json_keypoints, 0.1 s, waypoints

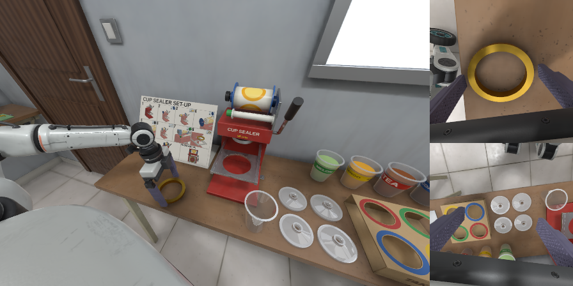R 405 -174 436, 0 0 -100, 0 100 0, 128. L 331 398 26, 6 -12 -99, 88 48 0, 128. Base. Head 34 37. Camera 142 49 520, 66 45 -60, 56 -83 0
{"right": {"points": [404.5, -174.3, 555.8, 404.5, -248.2, 435.8, 404.7, -100.2, 435.9]}, "left": {"points": [323.2, 412.3, 144.8, 396.0, 432.9, 25.8, 265.9, 362.4, 26.0]}, "base": [0.0, 0.0, 0.000], "head": [0.599, 0.648]}

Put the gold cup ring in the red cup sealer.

{"right": {"points": [404.6, -174.5, 556.0, 404.6, -248.4, 436.0, 404.8, -100.4, 436.0]}, "left": {"points": [322.1, 411.5, 142.8, 396.2, 431.6, 24.6, 265.4, 362.5, 23.4]}, "base": [0.0, -0.3, -0.001], "head": [0.595, 0.647]}
